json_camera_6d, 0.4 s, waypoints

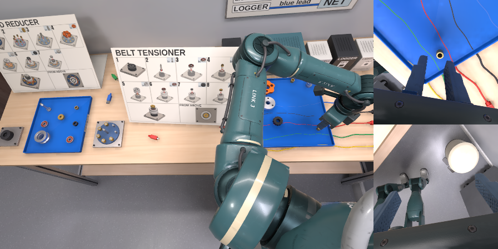R 778 159 433, 10 39 92, 85 45 -28, 110. L 468 -6 735, 9 39 92, 76 -62 18, 26. Base. Camera 790, -10 -39 -92
{"right": {"position": [0.778, 0.159, 0.433], "rotation": [0.523, -0.804, 0.282, 0.847, 0.453, -0.280], "gripper": 0.110}, "left": {"position": [0.468, -0.006, 0.735], "rotation": [-0.639, -0.684, 0.351, 0.764, -0.619, 0.184], "gripper": 0.026}, "base": [0.000, 0.000, 0.000]}

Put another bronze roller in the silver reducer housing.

{"right": {"position": [0.778, 0.159, 0.433], "rotation": [0.523, -0.804, 0.282, 0.847, 0.453, -0.279], "gripper": 0.110}, "left": {"position": [0.478, -0.005, 0.744], "rotation": [-0.638, -0.684, 0.353, 0.764, -0.621, 0.176], "gripper": 0.026}, "base": [0.000, 0.000, 0.000]}
